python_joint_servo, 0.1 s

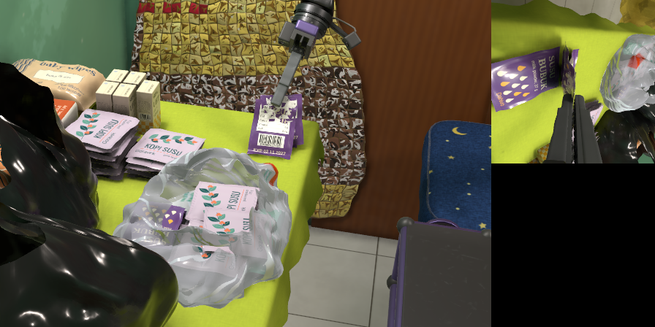R joints 75 93 80 86 -48 61 -5, 549 -139 77, 23 67 -70, -12 74 67, 2. Torso joints 74. Camera 382 1040 724, 15 -82 -55, -98 -20 3
arm.servo_j([1.306, 1.617, 1.397, 1.503, -0.836, 1.068, -0.094])
arm.gripper.move(0.002)
torso.move(0.074)

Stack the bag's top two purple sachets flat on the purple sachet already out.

arm.servo_j([1.294, 1.688, 1.426, 1.377, -0.794, 1.163, -0.175])
arm.gripper.move(0.004)
